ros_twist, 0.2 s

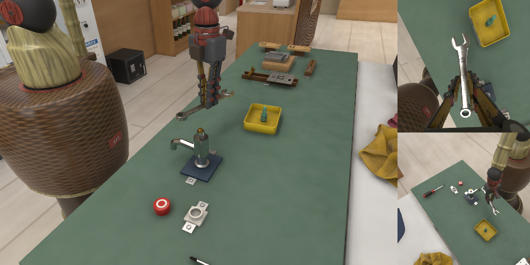R 468 121 940, 0 -1 -100, 91 -41 0, 19. Camera 695 -522 1302, -31 76 -58, 94 35 -4

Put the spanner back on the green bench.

twist: {linear: {x: 0.001, y: 0.014, z: -0.224}, angular: {x: 0.00, y: 0.00, z: 0.00}}
gripper: {position: 0.008}
